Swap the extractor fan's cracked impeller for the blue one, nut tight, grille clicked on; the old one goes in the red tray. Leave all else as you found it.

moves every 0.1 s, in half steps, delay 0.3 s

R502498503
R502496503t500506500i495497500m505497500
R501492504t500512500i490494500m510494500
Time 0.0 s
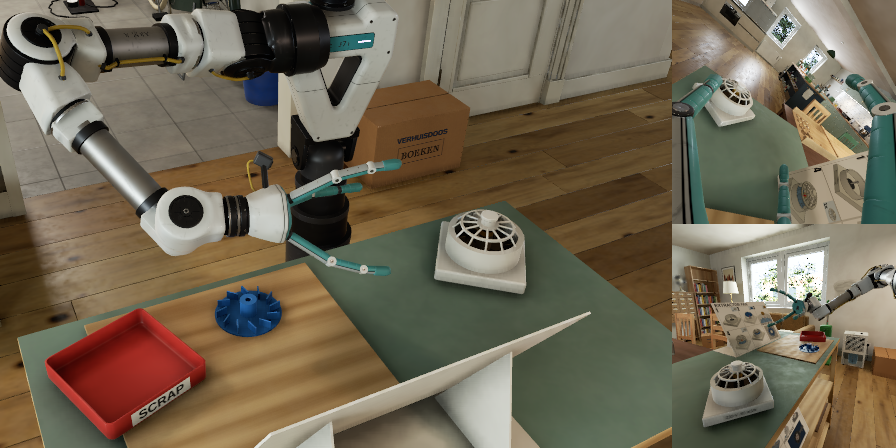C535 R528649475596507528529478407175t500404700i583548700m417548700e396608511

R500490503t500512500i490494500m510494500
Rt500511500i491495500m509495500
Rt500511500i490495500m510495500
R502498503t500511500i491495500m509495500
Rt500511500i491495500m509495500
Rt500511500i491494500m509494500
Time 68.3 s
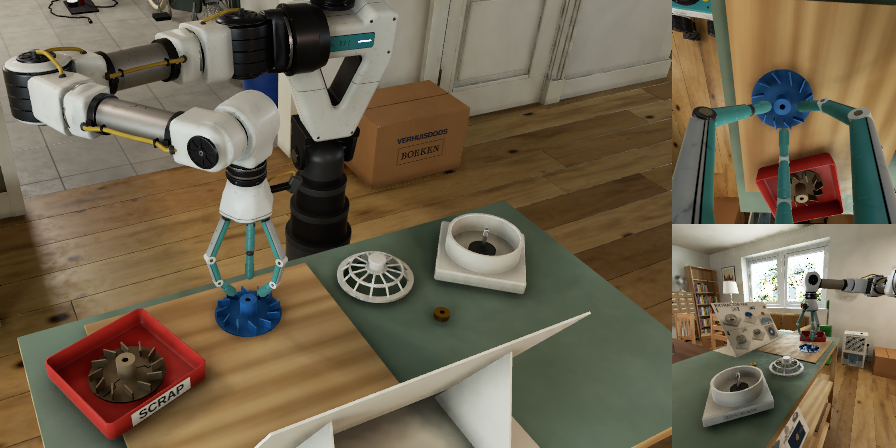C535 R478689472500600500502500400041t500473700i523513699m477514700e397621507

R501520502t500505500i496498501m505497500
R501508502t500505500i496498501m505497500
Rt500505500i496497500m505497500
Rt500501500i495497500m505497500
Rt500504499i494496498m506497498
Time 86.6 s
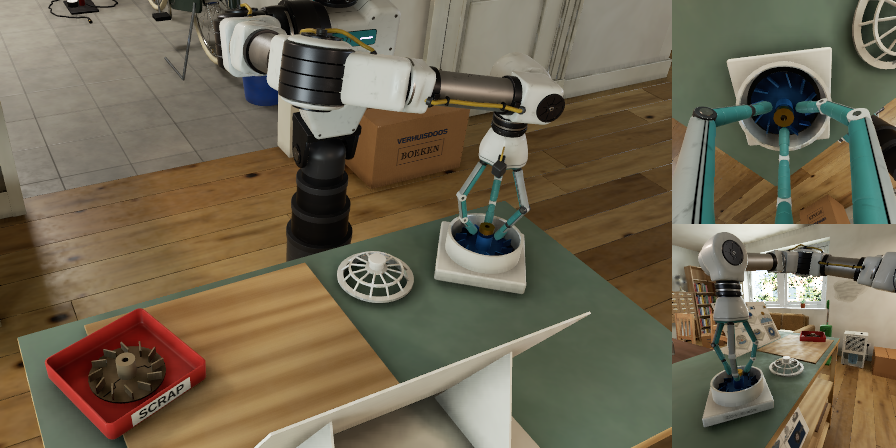C535 R584685518500600500419500559037t500475699i521513699m479513699e502600486

R501500504498370501500
R502498503498372501500
R502500503498372501500
R501498502500372500500
R501498502500370500500
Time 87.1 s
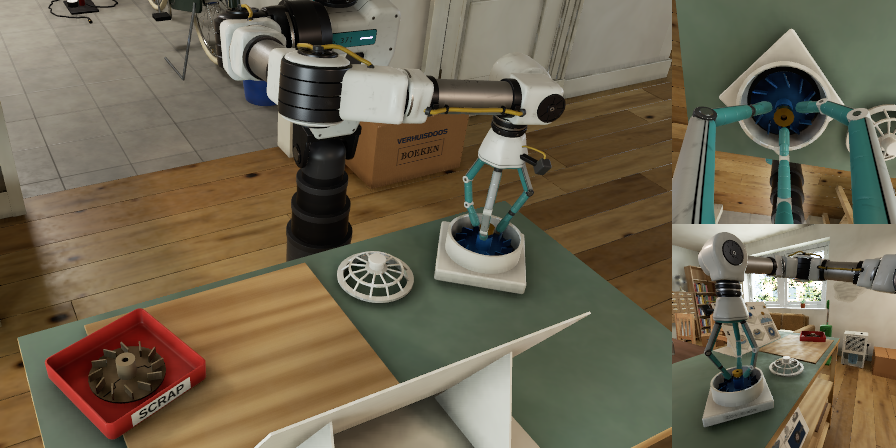C535 R584685518500600500407500464037t500475699i521513699m479513699e502605485

R500498503500370500500
R501498504498370501500e499510496
R501498502498372501500
R501500502498372501500
R501498502500370500500
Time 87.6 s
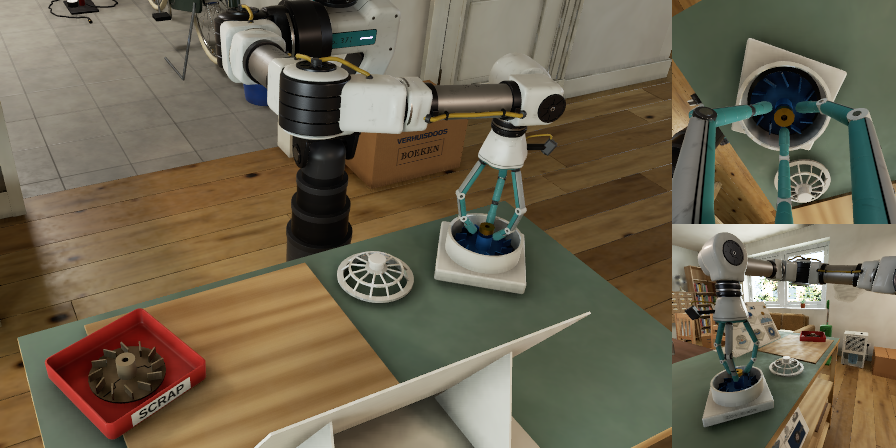C535 R584685518500600500479500402037t500475699i521513699m479513699e502609484

R501498504500370500500
R500498503498370501500
R501500502498378501500
R501498504498416501500
R502498503500458500500
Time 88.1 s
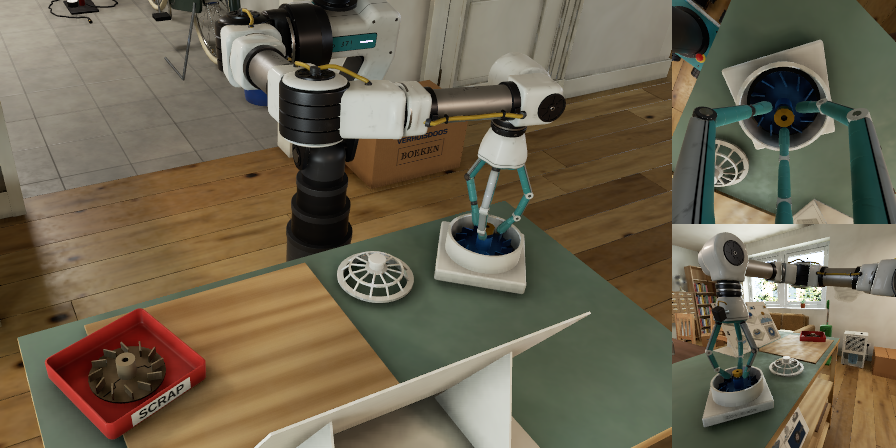C535 R584685518500600500571500429037t500475699i521513699m479513699e502612483

hold
Rt500502500i499499500m501499500
Rt500504500i497498500m503498500
Rt500504500
Rt500504501i497498501m503498501
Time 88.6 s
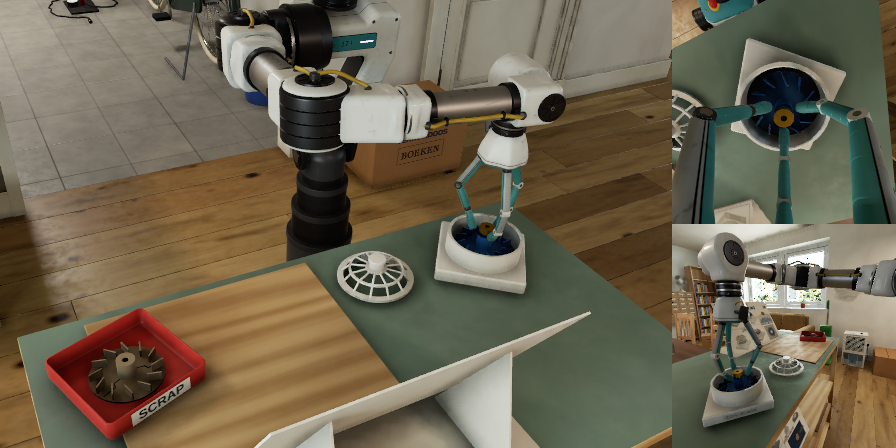C535 R584685518501600500592499460037t500475699i521513699m479513699e502613483

Rt500504501i497498501m503498501
Rt500505500i497498500m504498500
Rt500502500i495497500m505497500
Ri495497500m501499500
Rt500506498i495497498m506496498
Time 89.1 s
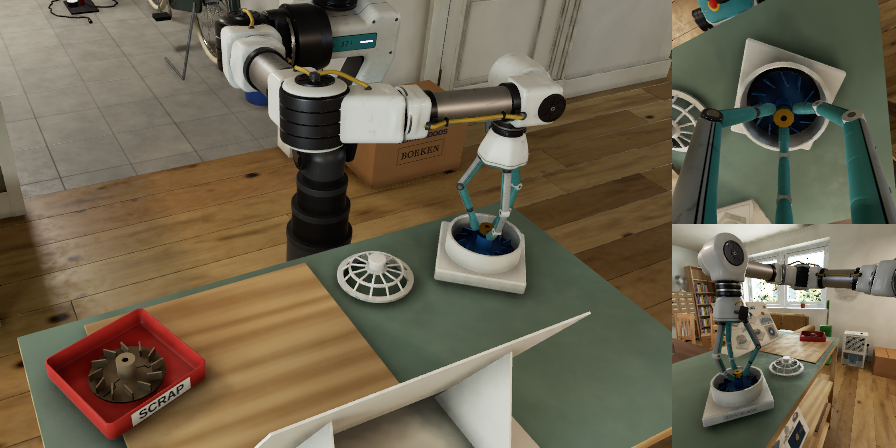C535 R584685518501600500592499460025t500481700i516510700m484510700e502613483

Rt500514495i486492494m515491494
Rt500517494i483490492m519490492
Rt500515495i484490493m518490493
R501498502500506500500
R501498502500544500500e498490501
R501498502500588500500
R501498502500618500500
R501498504500628500500i482492493m515488493
R502498503500632500500
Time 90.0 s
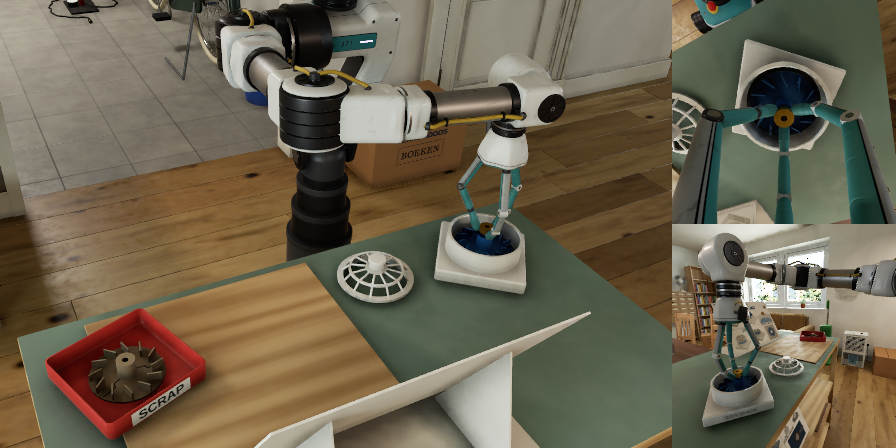C535 R584685518500600500585500447022t500483699i516508699m486510699e502611484

R502498503500632500500
R501498502500632500500e496484501
R500498503500632497500
R500498503499632498500
R500498503500632500500
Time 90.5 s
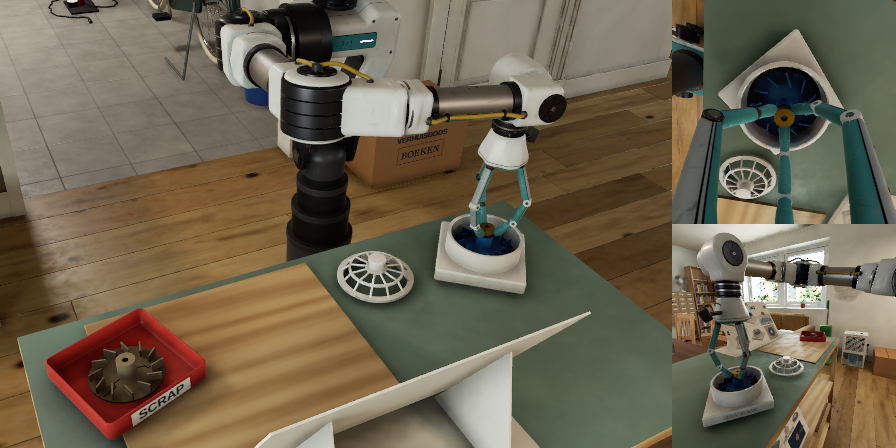C535 R584686518500600500503500400022t500483699i515509699m485510699e503609484

R501498502500632500500t500515495i481491493m516487493
R501498502500632500500t500514496i482492494m515488494
R500498503500632500500e498478504
R500498503500632500500
R500498503499632498500
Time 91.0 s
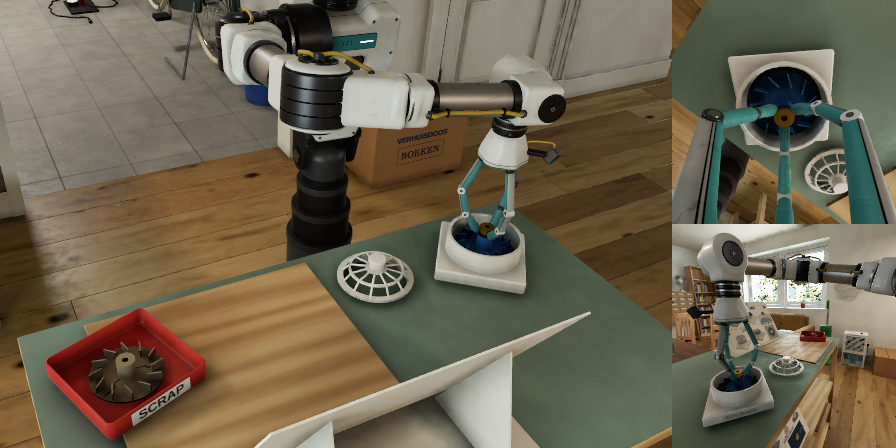C535 R584686518500600500416500445022t500483699i515509699m485509699e502606485

R500498503499632498500
R500498503500632500500
R501498504502632499500
R501498504502632499500
R500498503500632500500e501472509
